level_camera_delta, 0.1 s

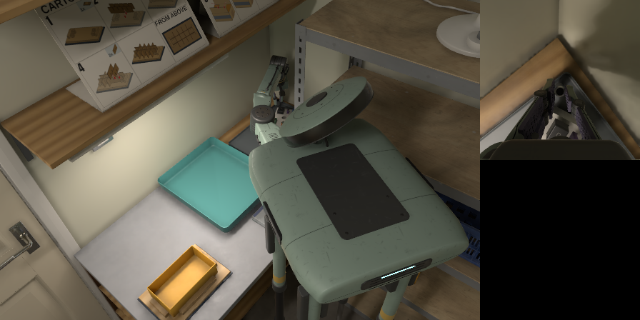R 80 1243 1617, -1 97 25, 98 -3 17, 18. Base. Camera 1300, -6 71 70, 100 9 0

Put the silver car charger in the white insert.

R500485500500500500496 B500500500
